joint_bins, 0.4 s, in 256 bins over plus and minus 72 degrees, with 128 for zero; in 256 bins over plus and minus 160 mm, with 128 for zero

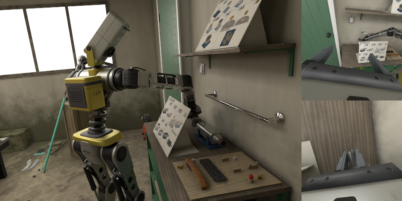R joints 77 42 -112 62 -96 33 -17, 606 -337 62, 44 4 -90, 64 -71 29, 23. L joints 36 52 18 117 -73 86 -22, 403 256 519, 51 -80 -30, -86 -49 -14, 110. Torso joints 465. Base. Camera -710 -820 552, 82 53 -21, 53 -84 -9

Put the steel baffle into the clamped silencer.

129 131 127 132 125 127 131 3 128 128 128 128 128 128 128 255 128 128 128 128
